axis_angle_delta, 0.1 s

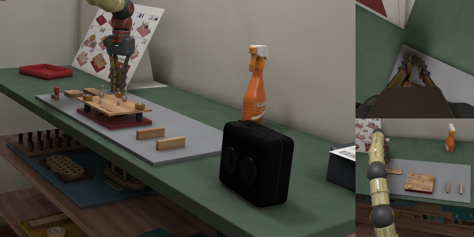R 733 395 32, -1 -1 -100, 60 -80 0, 14. Base. Camera 68 -1362 435, 44 86 -26, 89 -44 7

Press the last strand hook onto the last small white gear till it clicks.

position: 0.0 0.0 0.7; rotation: -0.97 -0.20 -0.11 0.1; gripper: 0.0
base: 0.0 0.0 0.0
